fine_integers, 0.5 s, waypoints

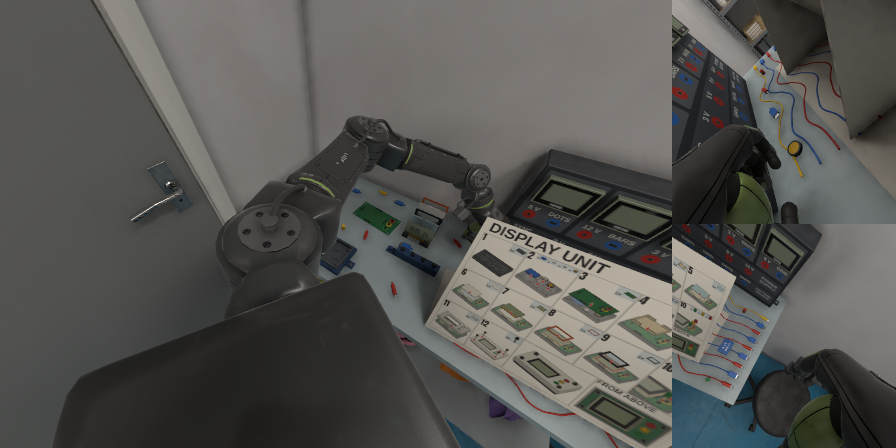R 597 -334 369, -30 -14 -94, 86 39 -33, 96, tips 15 -12 123, 21 106 124, 4 106 125, -13 107 122, -28 104 102. L 580 262 62, 7 0 -100, -50 87 -3, 23, tips 17 -20 106, 16 -73 107, 6 -43 74, -10 -40 66, -21 -39 59. Base. Head 67 49. Camera 55 72 596, 25 61 -75, 92 -39 0
59747,-33435,36923,-15787,-24653,4247,9600,1496,-1204,12306,2111,10565,12424,395,10633,12532,-1254,10668,12163,-2814,10436,10223,58017,26197,6198,-7928,29690,-268,2303,1654,-2040,10597,1648,-7347,10722,623,-4339,7418,-1021,-4047,6556,-2120,-3900,5936,0,0,0,11750,8514

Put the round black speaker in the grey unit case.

59762,-33512,36922,-15785,-24651,4252,9600,1492,-1200,12307,2112,10562,12425,393,10631,12533,-1256,10666,12164,-2815,10434,10224,62426,18682,2600,-7927,29666,-283,2304,1646,-2023,10599,1599,-7346,10710,624,-4348,7352,-1027,-4040,6555,-2172,-3896,5939,-3,4,-2,11743,8510
